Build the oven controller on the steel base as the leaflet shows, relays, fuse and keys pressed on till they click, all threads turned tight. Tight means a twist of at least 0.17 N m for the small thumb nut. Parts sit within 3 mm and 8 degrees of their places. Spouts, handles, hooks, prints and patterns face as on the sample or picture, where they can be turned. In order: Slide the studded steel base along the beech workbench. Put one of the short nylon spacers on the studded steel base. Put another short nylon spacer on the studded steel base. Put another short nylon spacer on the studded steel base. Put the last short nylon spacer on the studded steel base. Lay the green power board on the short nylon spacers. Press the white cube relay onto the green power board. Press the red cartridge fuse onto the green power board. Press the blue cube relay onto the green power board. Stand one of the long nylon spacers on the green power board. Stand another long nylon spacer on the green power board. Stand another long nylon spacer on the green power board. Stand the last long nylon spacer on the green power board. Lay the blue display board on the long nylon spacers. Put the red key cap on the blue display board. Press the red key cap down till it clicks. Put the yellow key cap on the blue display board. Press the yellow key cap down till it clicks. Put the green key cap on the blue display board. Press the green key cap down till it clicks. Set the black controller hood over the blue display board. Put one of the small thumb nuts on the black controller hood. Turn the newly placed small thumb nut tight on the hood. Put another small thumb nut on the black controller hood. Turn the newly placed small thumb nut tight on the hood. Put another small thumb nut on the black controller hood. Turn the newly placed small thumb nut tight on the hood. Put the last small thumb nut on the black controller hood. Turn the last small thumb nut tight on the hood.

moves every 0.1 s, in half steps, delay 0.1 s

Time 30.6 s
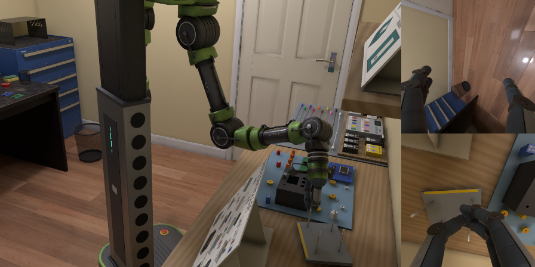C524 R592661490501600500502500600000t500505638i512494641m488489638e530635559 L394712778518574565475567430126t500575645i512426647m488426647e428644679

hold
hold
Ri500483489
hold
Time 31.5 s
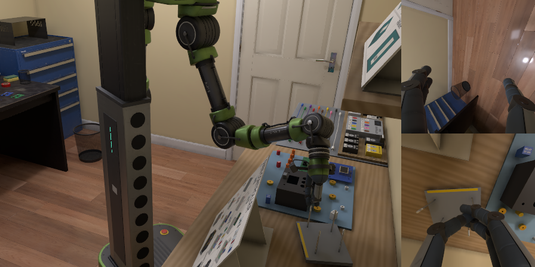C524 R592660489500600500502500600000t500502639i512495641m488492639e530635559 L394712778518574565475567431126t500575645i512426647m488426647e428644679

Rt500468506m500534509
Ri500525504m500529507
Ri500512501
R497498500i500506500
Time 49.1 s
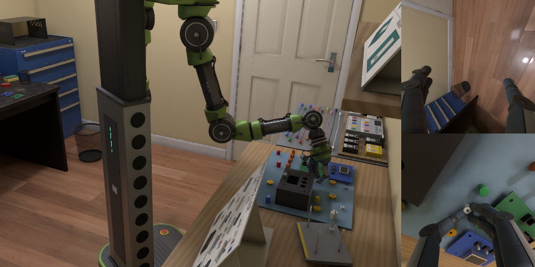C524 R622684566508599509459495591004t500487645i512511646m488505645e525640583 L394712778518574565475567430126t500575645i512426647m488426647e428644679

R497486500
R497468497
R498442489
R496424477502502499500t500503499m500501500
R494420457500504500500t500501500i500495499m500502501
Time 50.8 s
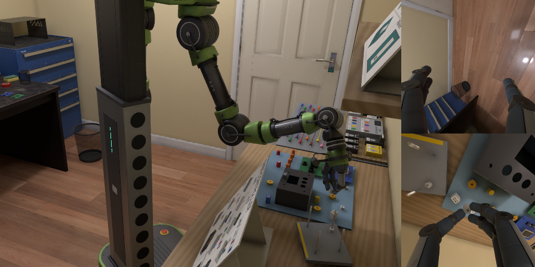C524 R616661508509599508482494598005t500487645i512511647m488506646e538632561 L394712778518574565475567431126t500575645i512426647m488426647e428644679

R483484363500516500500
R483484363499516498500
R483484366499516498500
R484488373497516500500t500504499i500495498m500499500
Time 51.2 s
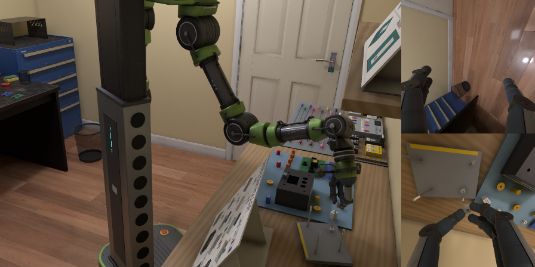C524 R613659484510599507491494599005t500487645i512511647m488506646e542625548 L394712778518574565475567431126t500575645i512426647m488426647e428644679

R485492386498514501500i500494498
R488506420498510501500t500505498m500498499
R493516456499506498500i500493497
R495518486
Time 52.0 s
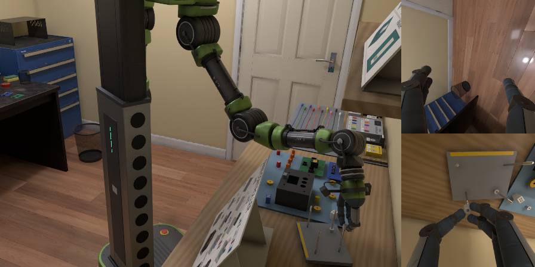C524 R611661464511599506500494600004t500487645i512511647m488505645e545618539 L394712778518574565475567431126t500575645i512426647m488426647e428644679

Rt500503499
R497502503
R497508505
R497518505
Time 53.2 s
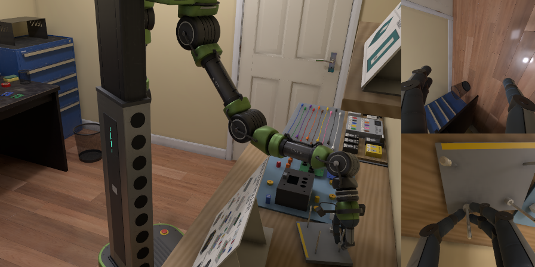C524 R611680465511599506500494600005t500487646i512511647m488506646e544619540 L394712778518574565475567431126t500575645i512426647m488426647e428644679

Rt500499500i500501500m500501500
Rt500498500i500502500m500503500
Rt500497500i500503500m500504500
R497498500t500496500i500504500m500505500
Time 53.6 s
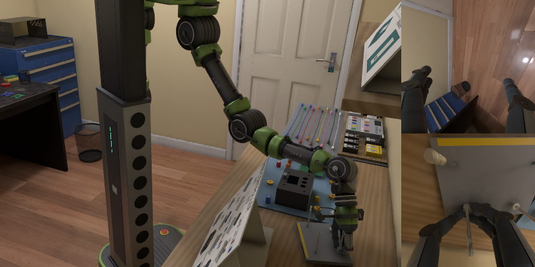C524 R611682465511599506500494600008t500485646i512513647m488507646e544619540 L394712778518574565475567431126t500575645i512426647m488426647e428644679

Rm500508501
Rt500499500
Ri500501499
hold
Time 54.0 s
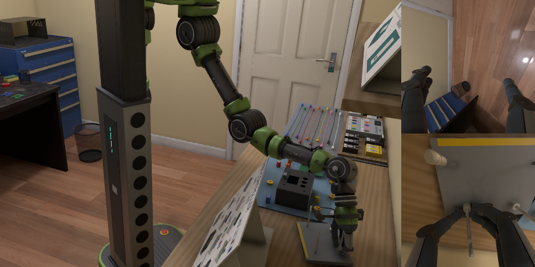C524 R611682465511599506500494600016t500482646i512516647m488515647e544619540 L394712778518574565475567431126t500575645i512426647m488426647e428644679

Rm500501500
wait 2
R498484501
R501470504t500499500i500502500m500502500
R511450512
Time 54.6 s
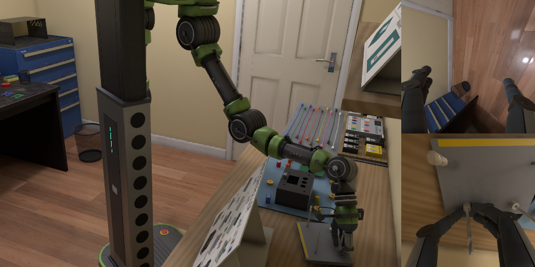C524 R611680465511599506500494600017t500482646i512516646m488516647e544620540 L394712778518574565475567431126t500575645i512426647m488426647e428644679

R522444526500502500500
R545454545500504500500
R564474566
R574494587500506500500
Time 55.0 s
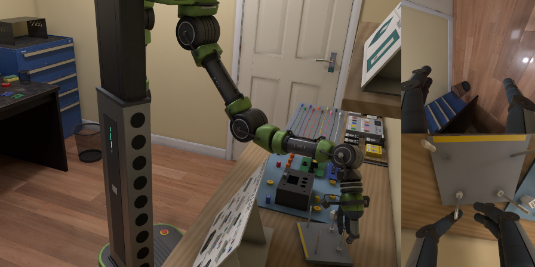C524 R618673471511599505501494600020t500481646i512518646m488518647e547619543 L394712778518574565475567431126t500575645i512426647m488426647e428644679

R570504601500506500500
R554510613500506500500
R536512620500506500500
R523512626500506500500
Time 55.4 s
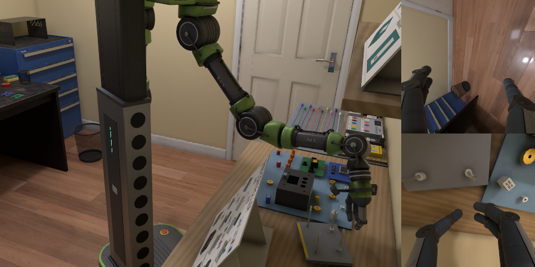C524 R628674490511599505505495600020t500481646i512518646m488518647e550621552 L395712778518574565475567431126t500575645i512426647m488426647e428644679

R516512630500506500500
R513512630500506500500
R511512621501506502500
R508508594503506500500
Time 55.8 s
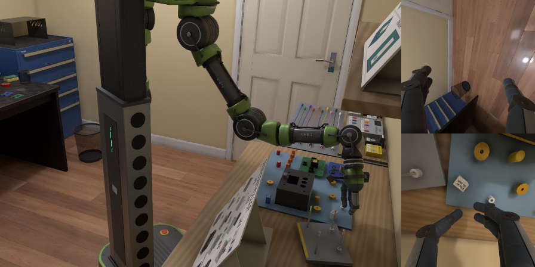C524 R631677512511599504509495600020t500481646i512518646m488518647e548627563 L394712778518574565475567430126t500575645i512426647m488426647e428644679

R506504564
R501502534
R499500514500500500500
hold
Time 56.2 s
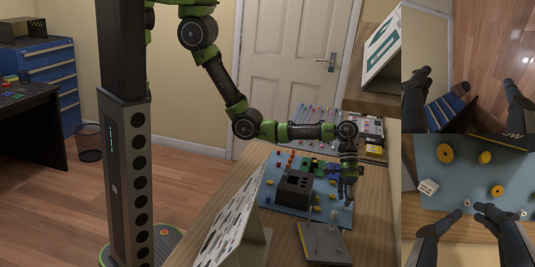C524 R632677521511599504510495599020t500481646i512518646m488518647e547628567 L394712778518574565475567431126t500575645i512426647m488426647e428644679

hold
hold
R499516498
R500532497502500499500
R499540498
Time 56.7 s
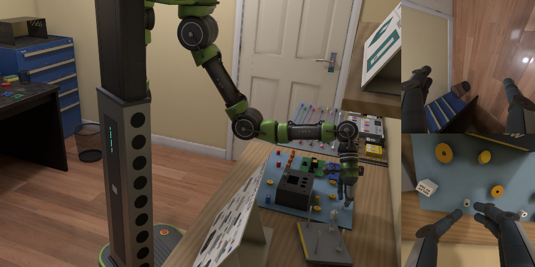C524 R632680521511599504510495599020t500481646i512518646m488518647e547628567 L394712778518574565475567430126t500575645i512426647m488426647e428644679

R499534498
R497520500
hold
Rt500499500
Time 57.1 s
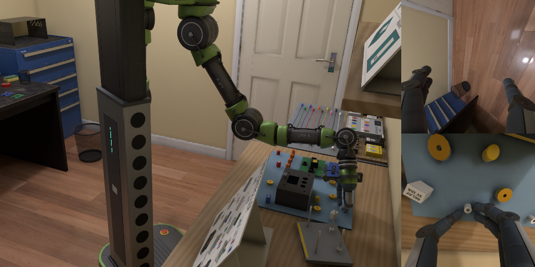C524 R633684520512599504510494599019t500482646i512518646m488518647e547628566 L394712778518574565475567431126t500575645i512426647m488426647e428644679

Rt500504500i500496500m500495500
Rt500505500i500495500
Rt500505500m500494500
Rt500506500i500495500m500494500
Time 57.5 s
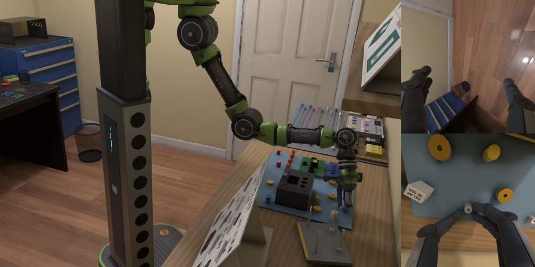C524 R632684520512599504510495599013t500484646i512514647m488513647e547628566 L394712778518574565475567431126t500575645i512426647m488426647e428644679

Rt500506500i500495500m500494500
Rt500506499i500495500m500494499
Rt500503499i500499500m500497500
Rt500505498i500497499m500498499
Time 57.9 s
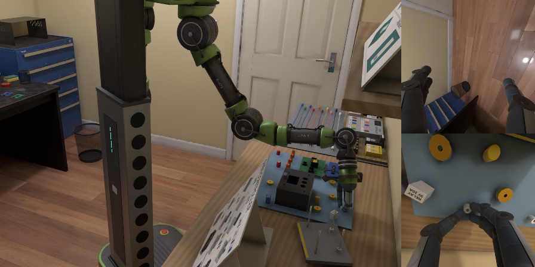C524 R632684520512599504510495599005t500487646i512511647m488507647e547628566 L394712778518574565475567431126t500575645i512426647m488426647e428644679

Rt500507497i500495497m500498498
hold
Ri500494498m500498499
hold
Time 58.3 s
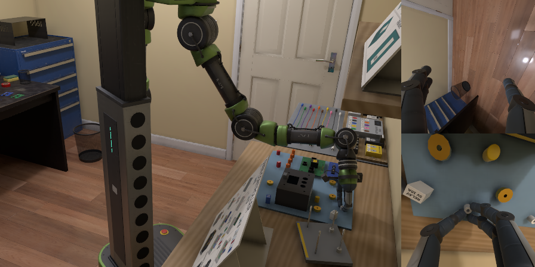C524 R633684520512599504510494599003t500488645i512512646m488505645e547628566 L394712778518574565475567431126t500575645i512426647m488426647e428644679

hold
R497488500i500494498
R492474497
R474454483
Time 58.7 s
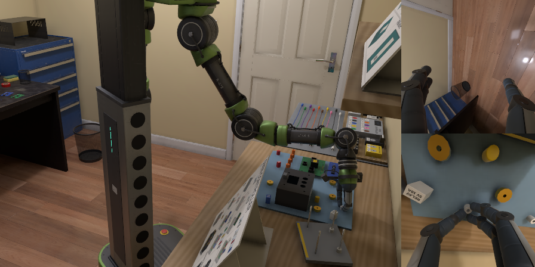C524 R632683520511599505510494599002t500489645i512512647m488504645e547628566 L394712778518574565475567430126t500575645i512426647m488426647e428644679

R451442466
R427438447
R412440436
R405442431
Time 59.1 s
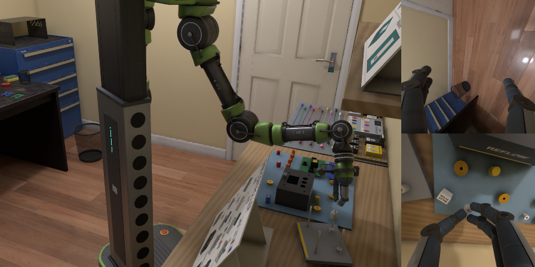C524 R622673513512599505510494599002t500489645i512512647m488504645e541632565 L394712778518574565475567431126t500575645i512426647m488426647e428644679

R404442430
R404444430
R404444430
R408452434
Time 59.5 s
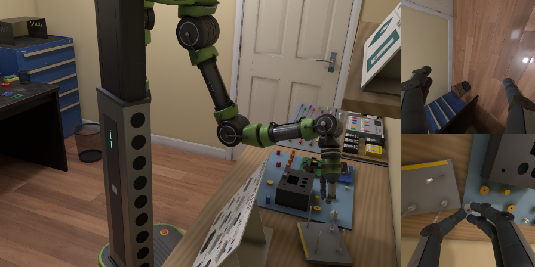C524 R606663501512599505510494599002t500489645i512512647m488504645e533634562 L394712778518574565475567431126t500575645i512426647m488426647e428644679

R419460441
R443484459
R469506477t500504499i500492497
hold
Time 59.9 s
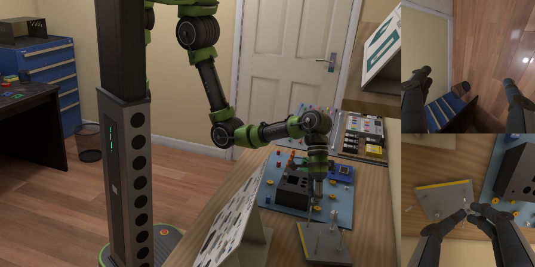C524 R595659493512599505510494599002t500489645i512512647m488504645e529635559 L394712778518574565475567431126t500575645i512426647m488426647e428644679

R496508498
hold
R498500501
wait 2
R499506498
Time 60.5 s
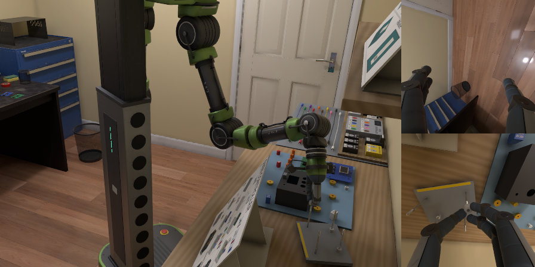C524 R594660492512599505510494599002t500489646i512512647m488504645e529635560 L394712778518574565475567431126t500575645i512426647m488426647e428644679

R499512498
R499520498
R500528500
R500546500
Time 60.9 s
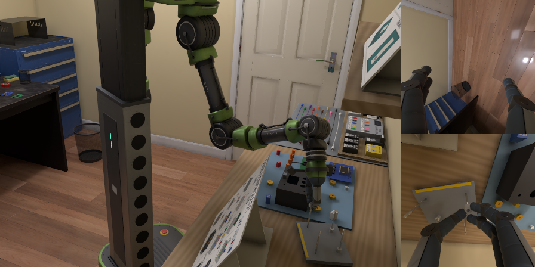C524 R595664492511599505510494599002t500489646i512512647m488504645e528636560 L394712778518574565475567431126t500575645i512426647m488426647e428644679

R498566501
R497580500
R497582500
R499566498
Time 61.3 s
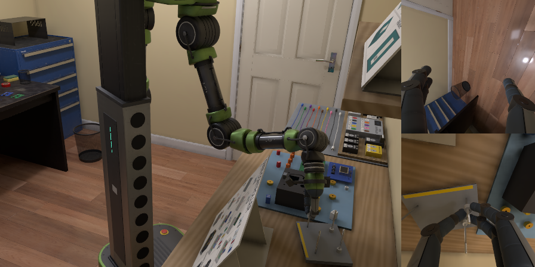C524 R595676492511599505510494599002t500489646i512512647m488504645e526637562 L394712778518574565475567431126t500575645i512426647m488426647e428644679

R497546500t500503499i500494497
R498522501t500501500i500498499
R498508501t500499500i500501500m500501500
Rt500498500i500502500m500503500
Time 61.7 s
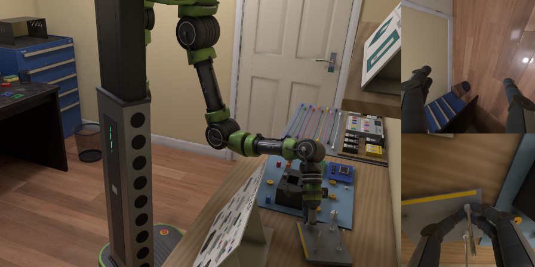C524 R595682492511599505510494599003t500488646i512513647m488504645e525637563 L394712778518574565475567431126t500575645i512426647m488426647e428644679

Rt500497500i500503500m500504500
Rt500496500i500504500m500505500
Rm500508501
Ri500501500m500508502
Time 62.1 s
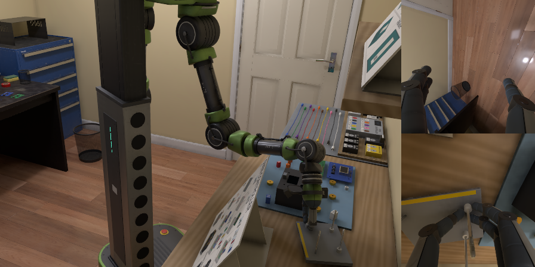C524 R595682492511599505510494599012t500484646i512516647m488510645e525637563 L394712778518574565475567431126t500575645i512426647m488426647e428644679

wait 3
Rm500501500
Rm500501500
hold
hold
R497494500 L499496498
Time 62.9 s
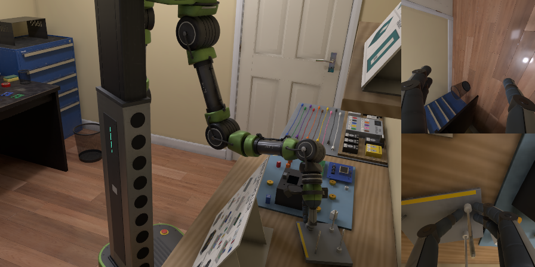C524 R595682492512599505510494599016t500483646i512516647m488516647e525637563 L394712778518574565475567431126t500575645i512426647m488426647e428644679

R497482500e500482500 L499482498e500482500
R499462498e500464500 L497464500e500464500
R499446498e500448500 L498446501e500450500
R499440498e502446499 L498440501e500448500
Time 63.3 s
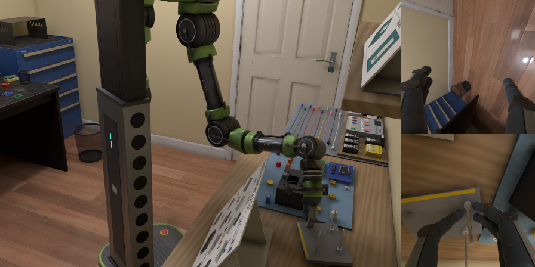C524 R595677492512599505510494599016t500483646i512516647m488516647e525633563 L394706778518574565475567431126t500575645i512426647m488426647e428639679

R498442501e500448500 L500442500e502448499
R498452501e498448501 L499454498e500448500
R498472501e498464501 Le498462501
hold
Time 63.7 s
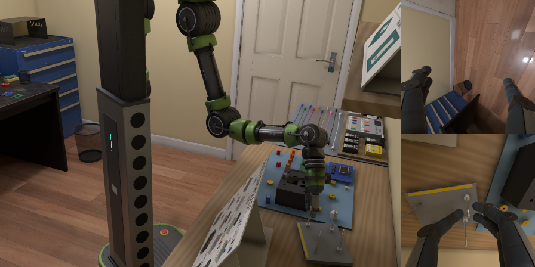C524 R595668492512599505510494599016t500483646i512516647m488516647e525624563 L394698778518574565475567431126t500575645i512426647m488426647e428630679

hold
L498498501
hold
hold
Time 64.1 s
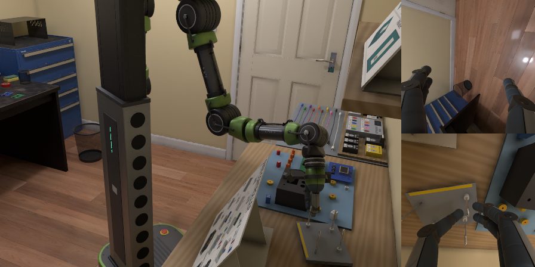C524 R595668492511599505510494599016t500483646i512516647m488516647e525624563 L394698778518574565475567431126t500575645i512426647m488426647e428630679

R509500508t500498500i500502500m500502500
R523502520
R548506540500498500500
R571508557500496500500
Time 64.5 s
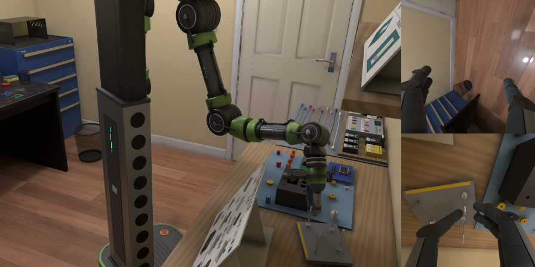C524 R598669495512599505510494599019t500481646i512518647m488517647e527623563 L394698778518574565475567431126t500575645i512426647m488426647e428630679

R589512571500496500500
R597512577500496500500
R600512580500496500500
R600512580500494500500
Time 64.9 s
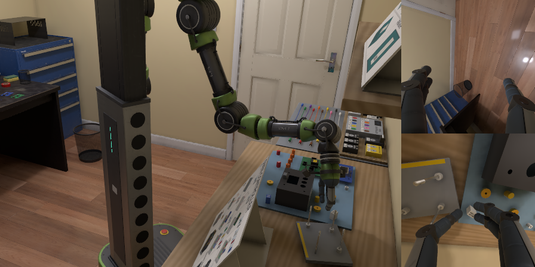C524 R615671508511599505508494600020t500481646i512518647m488518647e535621565 L394698778518574565475567431126t500575645i512426647m488426647e428630679

R597512583
R592512587499494498500
R585512593
R577512597499496498500
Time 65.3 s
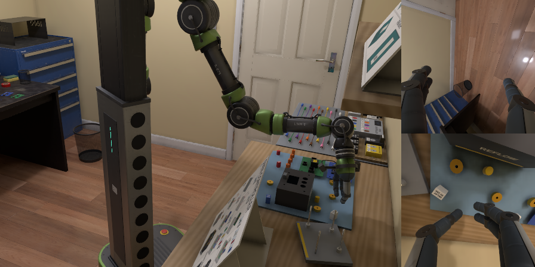C524 R631674523511599504505495600020t500481646i512518647m488518647e545616568 L394698778518574565475567431126t500575645i512426647m488426647e428630679

R568512602502496499500
R562510608502494499500
R552510608
R544510605500496500500
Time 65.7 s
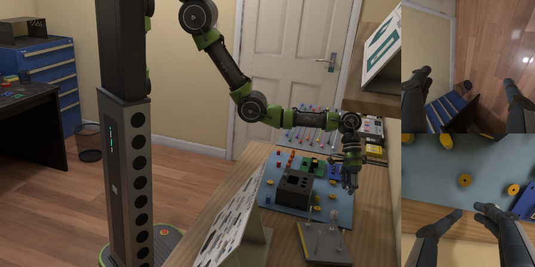C524 R643676541511599505502495600020t500481646i512518647m488518647e553612574 L394698778518574565475567431126t500575645i512426647m488426647e428630679

R533508583
R520506559500498500500
R511500530502498499500
hold
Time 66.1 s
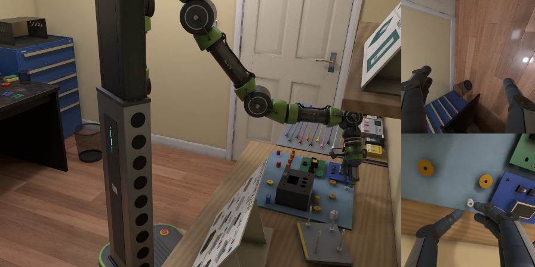C524 R648678553511599505500495600020t500481646i512518647m488518647e557610578 L394698778518574565475567430126t500575645i512426647m488426647e428630679

R498498501
hold
hold
R497516500
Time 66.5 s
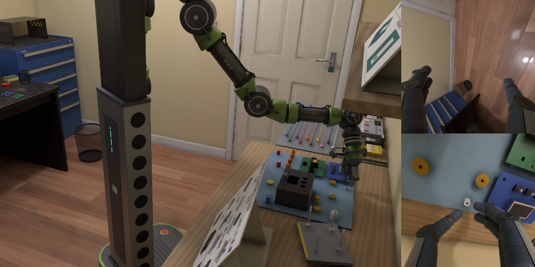C524 R648677554511599505500495600020t500481646i512518647m488518647e557610578 L394698778518574565475567431126t500575645i512426647m488426647e428630679

R497530500
R497538500
R497532500
R497520500
